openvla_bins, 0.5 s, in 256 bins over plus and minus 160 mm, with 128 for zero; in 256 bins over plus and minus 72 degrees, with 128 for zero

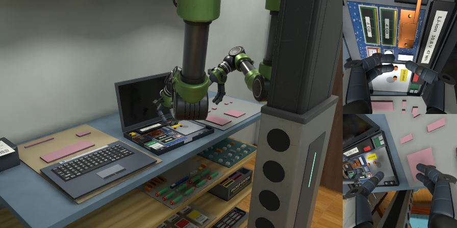R 177 -69 1503, -33 90 29, 80 10 60, 70, tips 0 -44 146, 12 43 147, -12 43 147. L -17 45 1413, -3 94 35, -68 -27 68, 20, tips 0 19 129, 12 -18 130, -12 -18 130. Base. Camera 1441, 2 -93 -36

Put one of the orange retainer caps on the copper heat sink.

128 128 128 128 128 128 142 128 128 128 128 128 128 128 128 128 146 132 141 129 128 128 23 128 125 127 128 130 127 128 130 127 128 128 128
